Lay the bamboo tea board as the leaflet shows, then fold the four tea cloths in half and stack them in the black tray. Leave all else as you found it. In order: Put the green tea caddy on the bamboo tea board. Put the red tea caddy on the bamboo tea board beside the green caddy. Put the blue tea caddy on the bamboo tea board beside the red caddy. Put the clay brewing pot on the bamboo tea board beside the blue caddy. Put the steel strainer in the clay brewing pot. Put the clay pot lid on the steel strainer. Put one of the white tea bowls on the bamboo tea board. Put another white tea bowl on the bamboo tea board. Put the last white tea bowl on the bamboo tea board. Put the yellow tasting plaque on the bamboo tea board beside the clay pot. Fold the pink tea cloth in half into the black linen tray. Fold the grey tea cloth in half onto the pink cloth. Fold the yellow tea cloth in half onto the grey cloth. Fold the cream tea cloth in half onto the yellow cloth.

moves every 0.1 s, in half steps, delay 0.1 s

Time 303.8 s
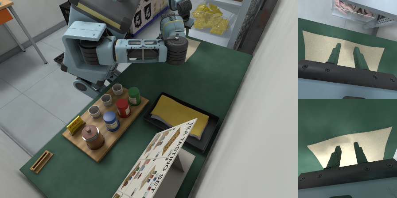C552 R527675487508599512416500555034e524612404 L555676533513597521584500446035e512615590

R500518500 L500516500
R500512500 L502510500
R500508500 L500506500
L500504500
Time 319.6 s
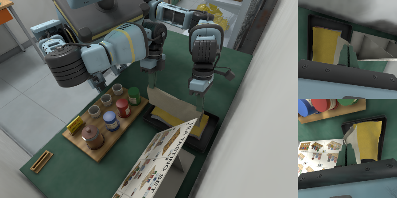C552 R499636374495594466554531578002e441580346 L543637345503592461446469422002e555604440

hold
hold
hold
hold
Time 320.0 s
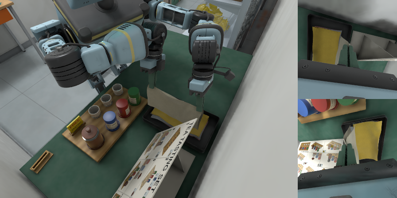C552 R499636374495594466554531578002e441580346 L543637345503592461446469422002e555604440

hold
hold
hold
hold
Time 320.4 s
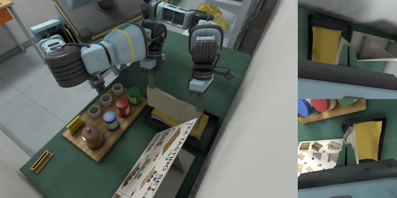C552 R499636374495594466554531578002e441580346 L543637345503592461446469422002e555604440

hold
hold
hold
hold
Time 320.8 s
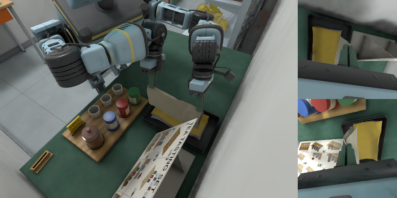C552 R499636374495594466554531578002e441580346 L543637345503592461446469422002e555604440

hold
hold
hold
hold
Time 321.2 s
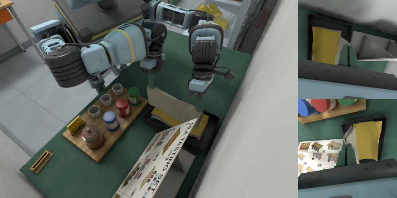C552 R499636374495594466554531578002e441580346 L543637345503592461446469422002e555604440

hold
hold
hold
hold
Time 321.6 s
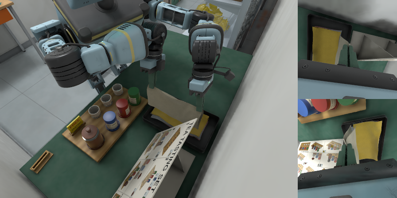C552 R499636374495594466554531578002e441580346 L543637345503592461446469422002e555604440

hold
hold
hold
hold
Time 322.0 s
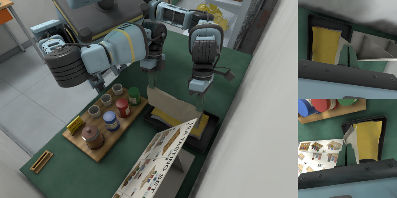C552 R499636374495594466554531578002e441580346 L543637345503592461446469422002e555604440

hold
hold
hold
hold
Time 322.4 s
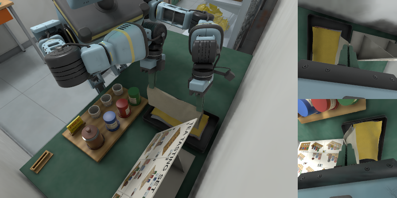C552 R499636374495594466554531578002e441580346 L543637345503592461446469422002e555604440

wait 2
R500504498 L500498498498502500500
R499506494 L497498494496502502500
R499506488496500502500e498496500 L497502488496500502500
R496506484494500503500e499484506 L496506484494500503500
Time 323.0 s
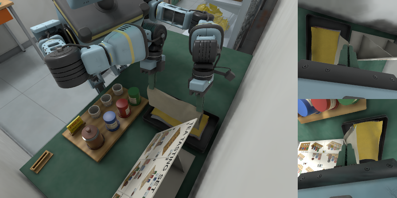C552 R499637373494594466554531578002e441581346 L543637344502592460446467422002e555605440

R496508480493500505500e499480508 L496508480493500505500
R495510476491500507500e501486506 L495510478491500507500
R495512472489500507500e505494505 L495512472489500507500
R494512470487500508500 L494512470487500508500
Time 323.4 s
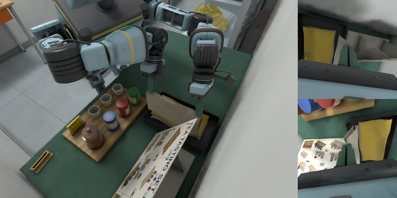C552 R498639369491591460552539576002e441578347 L542639340498589455448461424002e554607439

R495512472489500507500 L493514473489500507500
R495512476489500505500 L495514476489500505500
R496516482491500505500 L498514482491500505500
R496516486493500505500 L498516486493500505500
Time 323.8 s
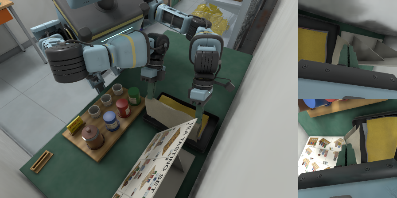C552 R497641363486587453550547572002e441578348 L540642334494585448450452428002e553610438

R499516492 L499516492494500503500
R501516496496500502500 L500516496496500502500
R502518502 L502516502
R505516507 L505516507
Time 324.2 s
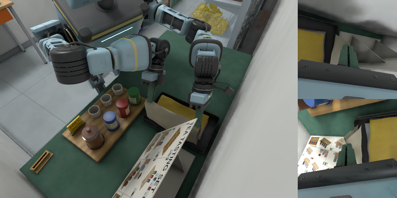C552 R497645362484585450549551571002e443580348 L540645333492583445451449429002e553614438

R505514509 L507516509498500500500
R507514511 L507516511
R507514511 L508516513
R510514513 L508514513
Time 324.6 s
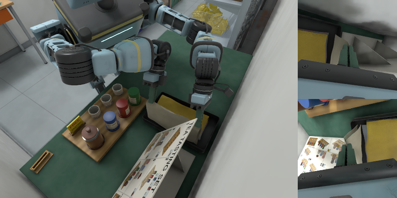C552 R498648364484585450549551571002e445582349 L542649335492583444452448430002e555616441

R510514515 L510512513502500500500
R510514515 L510512515
R510514515 L510514517
R510514515502500498500 L510516515
